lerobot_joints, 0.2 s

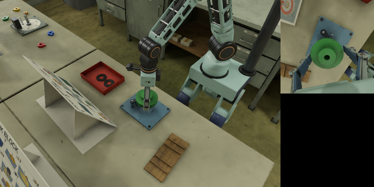R joints 36 16 22 114 -8 50 -139, 435 -121 87, 1 -1 -100, -77 -64 0, 113. Torso joints 300. Base. Camera 933 298 835, -49 -46 -74, -68 73 0
{"j1.pos": 35.9, "j2.pos": 16.4, "j3.pos": 22.3, "j4.pos": 114.1, "j5.pos": -8.2, "j6.pos": 50.4, "j7.pos": -139.1, "grip.pos": 82, "t1.pos": 300.2, "forward.pos": 0.0, "left.pos": 0.0, "turn_left.pos": 0.0}

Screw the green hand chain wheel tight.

{"j1.pos": 35.8, "j2.pos": 16.4, "j3.pos": 22.3, "j4.pos": 114.1, "j5.pos": -8.1, "j6.pos": 50.4, "j7.pos": -138.9, "grip.pos": 61, "t1.pos": 300.2, "forward.pos": -0.1, "left.pos": 0.0, "turn_left.pos": 0.0}
